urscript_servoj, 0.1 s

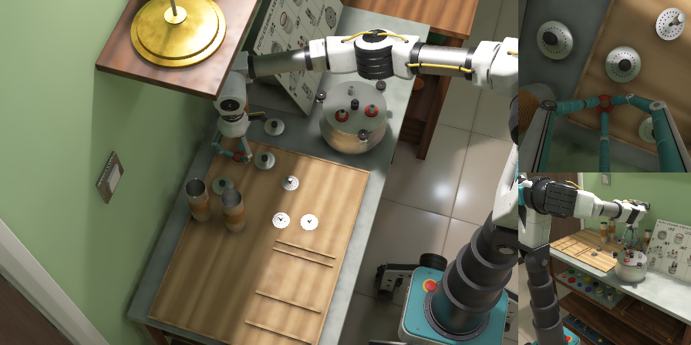R joints 69 13 -70 33 -113 81 116, 704 -112 24, 0 0 -100, 13 99 0, 23, tips 0 -16 199, 16 9 199, -16 9 199. Torso joints 443. Base. Camera 292 788 1747, 17 -44 -88, -96 -29 -4
servoj([1.2124, 0.2251, -1.2287, 0.5828, -1.9795, 1.4069, 2.0332])
rq_move(222)
set_thumb([0.000, -0.016, 0.199])
set_index([0.016, 0.009, 0.199])
set_middle([-0.016, 0.009, 0.199])
set_torso([0.443])
set_base([0.000, 0.000, 0.0000])

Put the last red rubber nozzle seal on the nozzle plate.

servoj([1.2178, 0.2332, -1.2301, 0.6023, -1.9780, 1.4196, 2.0436])
rq_move(244)
set_thumb([0.000, -0.004, 0.194])
set_index([0.000, 0.000, 0.193])
set_middle([0.000, 0.000, 0.193])
set_base([0.000, 0.000, 0.0001])
